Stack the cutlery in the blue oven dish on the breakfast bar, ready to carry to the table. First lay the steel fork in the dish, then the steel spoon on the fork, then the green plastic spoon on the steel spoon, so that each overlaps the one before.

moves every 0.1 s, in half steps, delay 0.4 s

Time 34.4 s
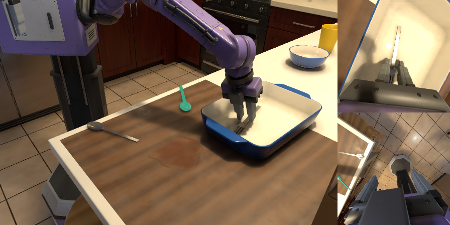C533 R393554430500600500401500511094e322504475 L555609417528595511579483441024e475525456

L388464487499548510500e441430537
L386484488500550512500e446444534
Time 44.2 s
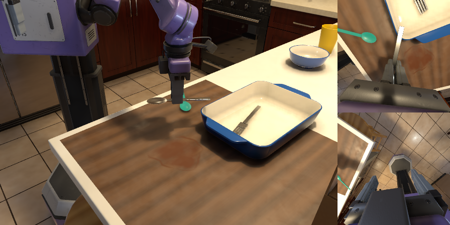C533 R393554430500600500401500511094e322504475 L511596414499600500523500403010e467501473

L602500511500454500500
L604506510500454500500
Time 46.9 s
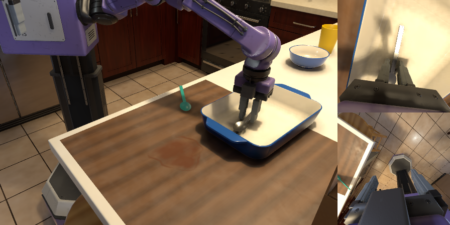C533 R393554430500600500401500511094e322504475 L557615419499600499581500441024e493532465

L440422545500474500520e437398523
L418442562500464500500e418392526
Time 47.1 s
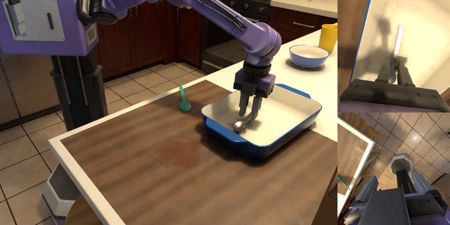C533 R393554430500600500401500511094e322504475 L556610419499600499581500442024e492529466

L405464575500458500500
L399486581503456501500
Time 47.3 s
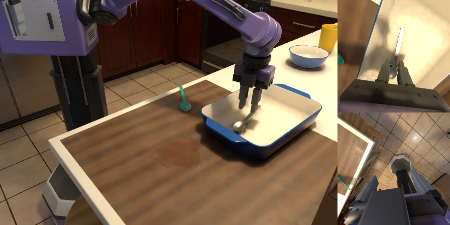C533 R393554430500600500401500511094e322504475 L553602421500600499584500446025e490523468

L396502580503454501500
L396516580503454501500
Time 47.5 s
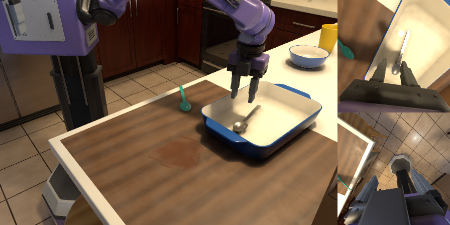C533 R393554430500600500401500511094e322504475 L548598425500600498588499452044e483514470

L396526580503454501500
L401536575501458502500e424466513
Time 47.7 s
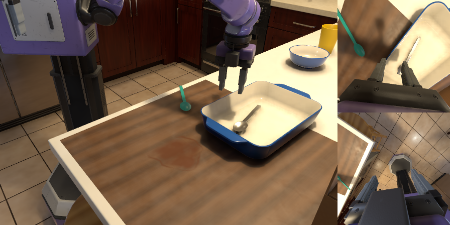C533 R393554430500600500401500511094e322504475 L538596433500600499594499467044e475506473

L407544571501460502500
L425554558501468502500
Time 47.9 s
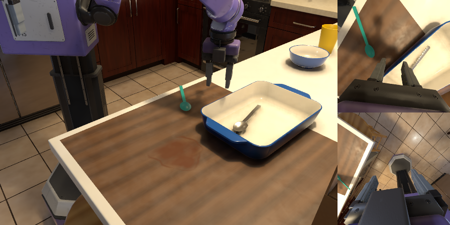C533 R393554430500600500401500511094e322504475 L530597439501600499598499480044e468500475

L443560545503474501500
L465558528
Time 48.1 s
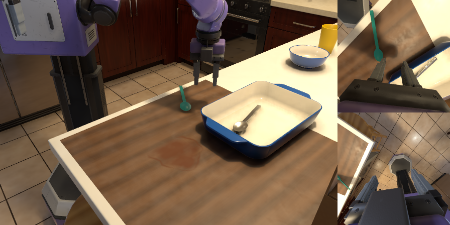C533 R393554430500600500401500511094e322504475 L523599444501600499599499489044e461497476

L481552516501492502500
L491534505
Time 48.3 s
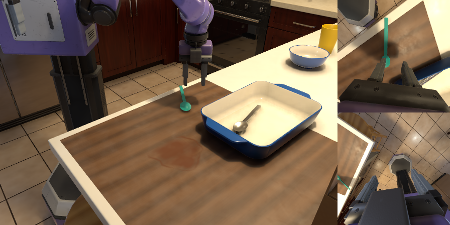C533 R393554430500600500401500511094e322504475 L516603449501600499600499500044e457495477

hold
L498504501
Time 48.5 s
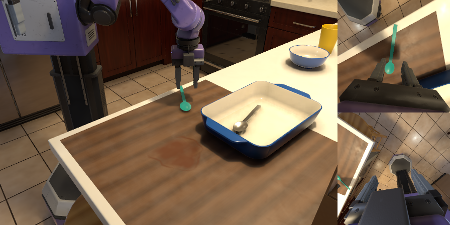C533 R393554430500600500401500511094e322504475 L512610453501600500600499506044e456496476

hold
hold
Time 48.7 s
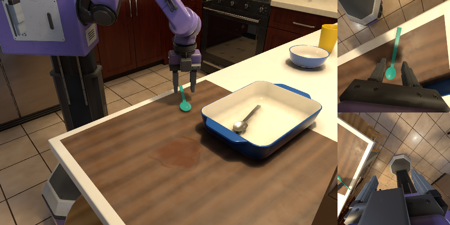C533 R393554430500600500401500511094e322504475 L512613453500600500600500506044e458497475

hold
L500510500
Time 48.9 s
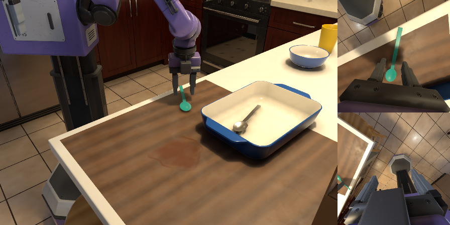C533 R393554430500600500401500511094e322504475 L512613453500600500600500506044e458497475

L500520500
L500528500
L500528500
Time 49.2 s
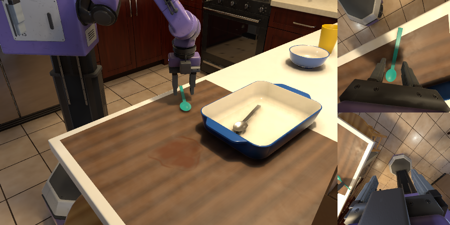C533 R393554430500600500401500511094e322504475 L512613453500600500600500506044e458497475

L500520500
L500514500
